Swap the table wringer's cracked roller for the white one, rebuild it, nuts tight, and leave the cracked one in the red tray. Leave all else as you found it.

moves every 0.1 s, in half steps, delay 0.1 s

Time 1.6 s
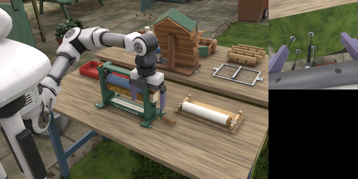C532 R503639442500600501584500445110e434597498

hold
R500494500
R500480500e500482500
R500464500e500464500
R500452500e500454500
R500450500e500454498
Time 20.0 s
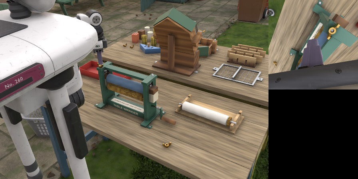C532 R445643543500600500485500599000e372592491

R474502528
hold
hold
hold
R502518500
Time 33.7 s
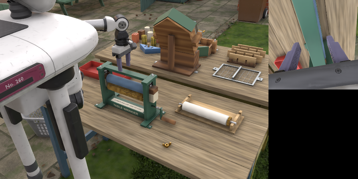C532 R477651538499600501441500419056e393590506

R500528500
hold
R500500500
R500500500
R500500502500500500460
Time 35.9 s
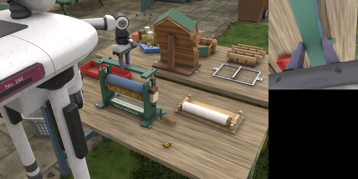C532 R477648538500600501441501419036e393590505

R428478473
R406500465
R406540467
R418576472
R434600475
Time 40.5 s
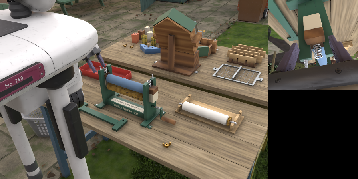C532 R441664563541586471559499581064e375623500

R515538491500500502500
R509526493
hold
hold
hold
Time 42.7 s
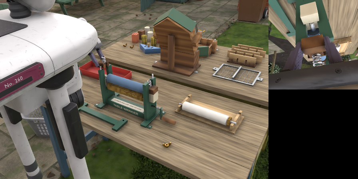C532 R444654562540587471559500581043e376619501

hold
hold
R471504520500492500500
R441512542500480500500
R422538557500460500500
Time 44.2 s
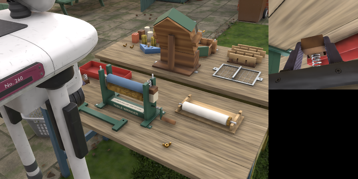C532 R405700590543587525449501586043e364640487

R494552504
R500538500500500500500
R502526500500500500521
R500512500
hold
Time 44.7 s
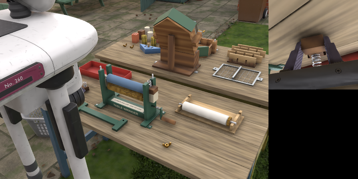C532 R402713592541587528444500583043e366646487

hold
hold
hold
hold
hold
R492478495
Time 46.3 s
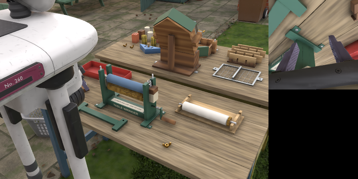C532 R419686558529595513463499593064e353624475

R571434405490534527500
R575434407492536530500
R580436409496536530500
R586438414498536530500
R590440420498536530500
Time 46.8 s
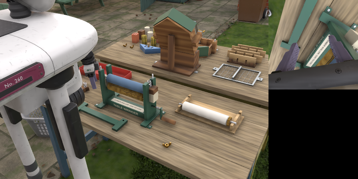C532 R438669532506600501493499600064e360603482

R595444426500536530500e595454579
R603450435504536528500e612466584
R608456443506534526500e635458580
R614462450506532526500
R621472460506532526500
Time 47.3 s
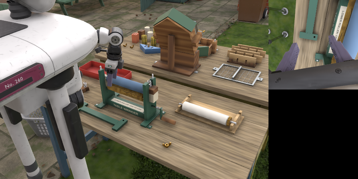C532 R465655513479598507526499597064e388588502

R626482473508530525500
R631494483511528521500
R631508495511526517500
R626530509511524515500
R611550522509520513500
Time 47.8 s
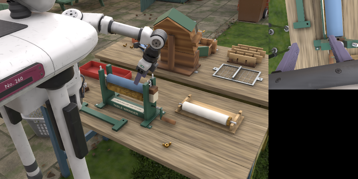C532 R499651506462590522551500586064e434582511

R564568529506512506500
R518578527
R490568523
R485548515
R489526507
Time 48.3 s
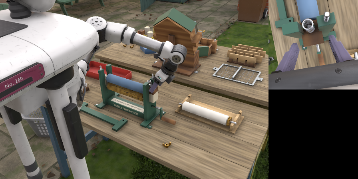C532 R513667513459586530558499581064e453592513

R496508502500500500500
hold
R500500500
hold
R500500500
R500498498500502500460
R500498498500502500460
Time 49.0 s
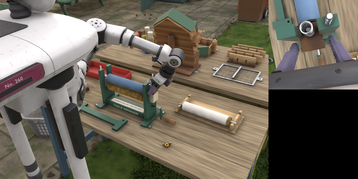C532 R512670514459586530558499581064e452593514

R500500500500500500460
hold
hold
R500500500500500500460
R500500500500500500490
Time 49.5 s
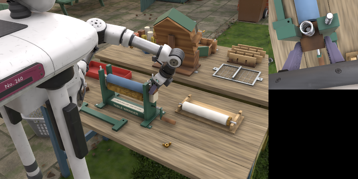C532 R512670514460586530559499581043e452593514

R500500500500500500490
R500498500500500500490
R500488500
R500478500
R500464500
R500454500
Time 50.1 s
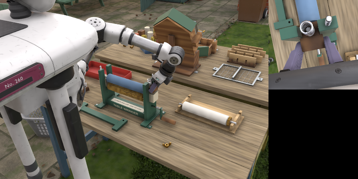C532 R512667513460586530559499581043e451592514

R500450500
R498450500
R500450500
R500456500
R500472500
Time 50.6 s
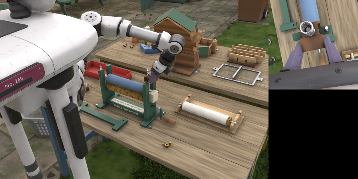C532 R512654513460586530559499581043e449585511

hold
hold
hold
R522502471500506500500
R546510443500512500500
R561534424500524500500
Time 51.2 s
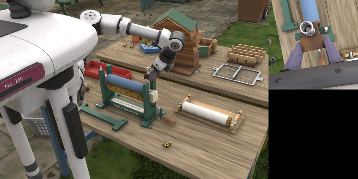C532 R513652511460587530560500580043e450584510

R566562420500536500500
R559586426500544500500
R553600433498548500500
R548608439498550498500
R546612441498548498500
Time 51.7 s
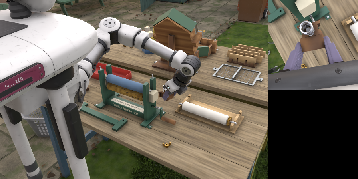C532 R529670492472586542583500556043e470593507

R544614443500546500500
R542612447500542500500
R535598454500530498500
R526580466498518498500
R513564481498508500500
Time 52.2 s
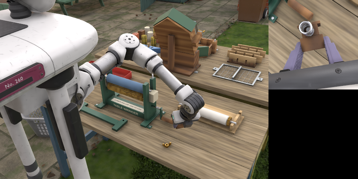C532 R541699477490586550598500520043e486609501

R505552492
R500538498
R500526500500500498521
R500512502
hold
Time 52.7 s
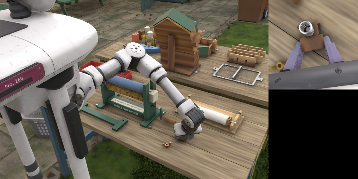C532 R543712475492586550599500516043e490617499

hold
R500500500
hold
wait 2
R501480488
R501458482500500500503
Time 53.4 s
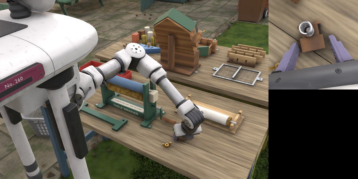C532 R543713475492586550599499516064e490618499

R496446496e487472507
R485440519498496500500e468468522
R471422540494490500500
R460404553490484499500
R452398555486478497500
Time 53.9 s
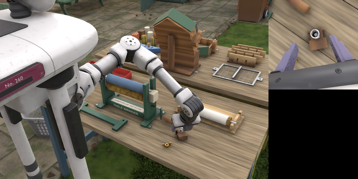C532 R540697477491588548598499520067e484608503

R448396553484474495500
R444398552482472495500
R440400552482472495500
R432406551482470493500
R426414553483468491500
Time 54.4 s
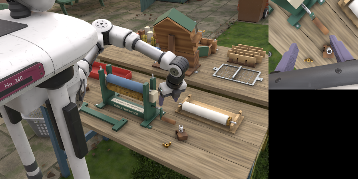C532 R525669491486594531591500541067e456593513

R418430558483470489500e365488507
R411446564485470489500
R407470574485470489500
R406492580485472489500
R412516586487474489500
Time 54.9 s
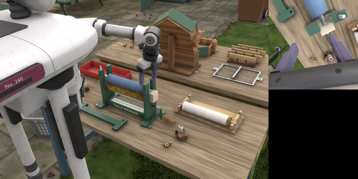C532 R502653508490599513576499565067e419589514

R420530591489474489500
R429540593491478489500
R438544590495482492500
R455542571496490496500
R473538546
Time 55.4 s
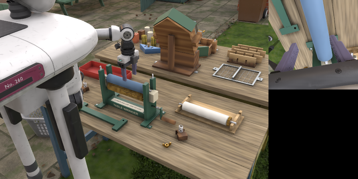C532 R481660532499600501560500580067e394601510

R489546521
R498556506502500500500
R500554500
R502542500
R500524498
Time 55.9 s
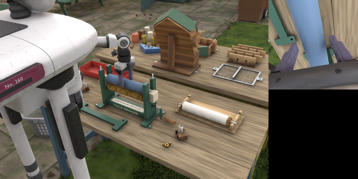C532 R478673538500600501559500581067e392608510

hold
R500500500
hold
R500500500500500500460
R500500500500500500460
R500500500500500500460
hold
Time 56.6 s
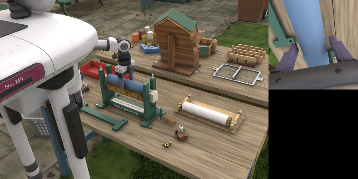C532 R478676538500600501559500581067e392609510

R500500500500500500460
R500500500500500500460
R500498500500500500490
R500486500500500500490
R500468500500500500490
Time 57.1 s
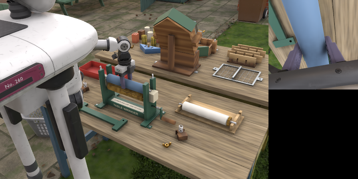C532 R478676538500600501559500581047e392609511

R500440500
R500416500
R500406500
R500408500
R500414500
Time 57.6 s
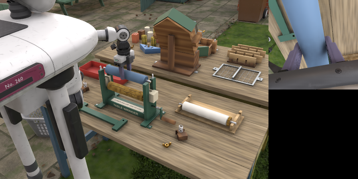C532 R478660538500600501559500581047e392601509

R500426500
R500456500
R500484500
R500496500
hold
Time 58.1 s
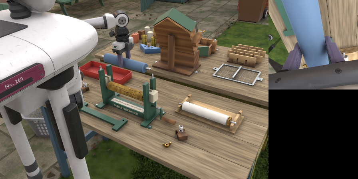C532 R478646538500600501559500581047e393594507

R502498504
R518502527
R538510553
R555532572
R563560577
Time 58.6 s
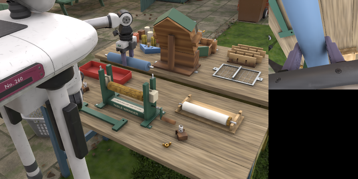C532 R483648546500600500559500581047e398596510

R556590564
R545610545
R536620531
R531622522
R529626518
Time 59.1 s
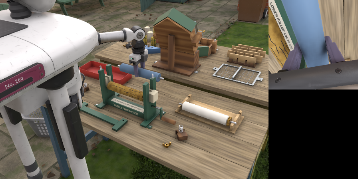C532 R496675560500600500559500581047e415609518

R527624518
R523608516
R519590511
R512568505
R504552500
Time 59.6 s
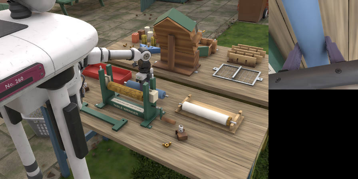C532 R502704564500600500559500581047e425626520

R498534500
R498526500500500500519
R500512500
hold
hold
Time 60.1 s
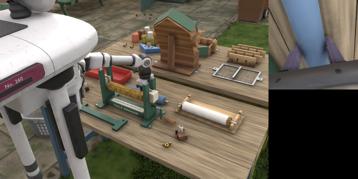C532 R502712564500600501559500581047e427631520

hold
hold
hold
hold
hold
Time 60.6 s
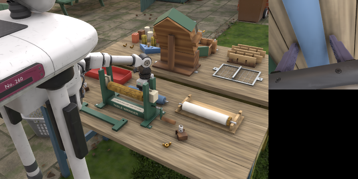C532 R503712564500600501559500581066e427631520

hold
hold
R500472500
R500444498500500500497
R498436496
R499444490
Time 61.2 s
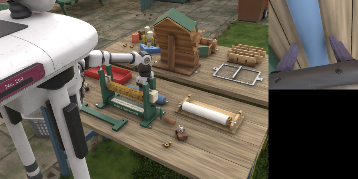C532 R503706564500600501559499581066e426628520

R498430476502500504500
R497410462505500508500
R495394450509500513500e484432495
R498390446511500515500
R504390442511500517500
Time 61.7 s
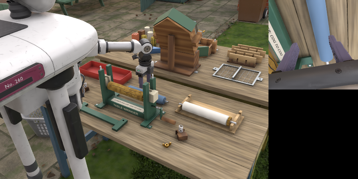C532 R502684556495600505559499581063e422614520

R510392439511500519500
R515398431513500521500
R521406423513500521500
R534426412513500519500
R545452405513500519500
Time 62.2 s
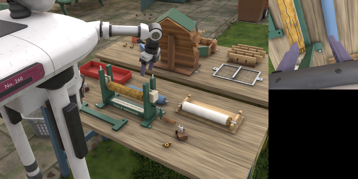C532 R505656538478596517559499581063e429594516

R549494403513500519500
R547536407511498519500
R531576426511500515500
R513598451509500513500
R491600481
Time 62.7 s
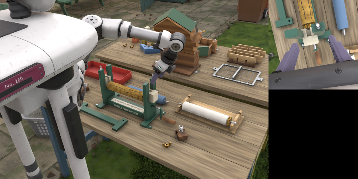C532 R516659514463589528559499581063e451590513

R480588505502500502500
R477566514500500500500
R483544513
R491522507
hold
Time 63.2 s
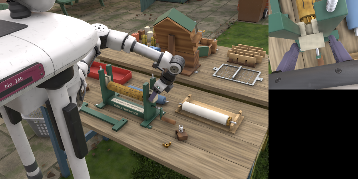C532 R512679513460586530558499581063e453600515

hold
R500498500500500500460
R500500500500500500460
R500500500500500500460
R500500500500500500460
R500500500500500500460
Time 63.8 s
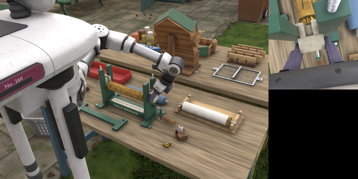C532 R512680514460587530558499581044e453600516

R500500500500500500490
R500496500500500500490
R500484500500500500490
R500468500
R500452500
R500442500
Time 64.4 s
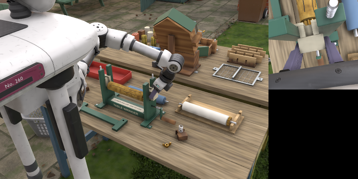C532 R512676514460587530558499581043e452598515

R500436500
R500436500
R500434500
R500436500
R500438500
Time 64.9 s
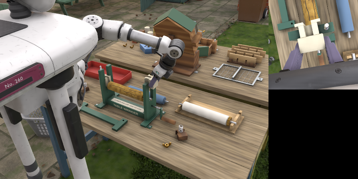C532 R512658513460587530558499581043e449589513

R500444500
R500466500
hold
hold
R500500500
